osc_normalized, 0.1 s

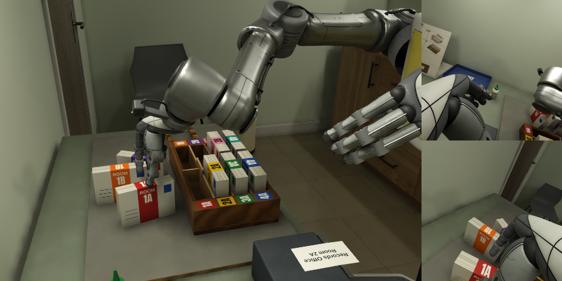R 726 153 115, 21 11 -97, 44 -90 0, 24, tips 14 23 134, 16 79 136, 7 47 80, -11 44 71. L 392 324 290, 45 -59 -67, -73 -68 10, 104, tips 9 10 133, 25 -112 135, 6 -113 135, -11 -113 131. Base. Camera 598 803 484, 0 -91 -42, -100 0 0

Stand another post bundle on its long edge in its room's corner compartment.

[0.000, 0.000, 0.000, 0.000, 0.000, 0.000, 0.54, 0.000, 0.000, 0.000, 0.000, 0.000, 0.000, 0.000, 0.000, 0.000, 0.000, 0.000, 0.000, 0.000, 0.000, 0.000, 0.000, 0.000, 0.000, -1.00, 0.000, 0.000, 0.000, 0.000, 0.000, 0.000, 0.000, 0.000, 0.000, 0.000, 0.000, 0.000, 0.000, 0.000, 0.000]
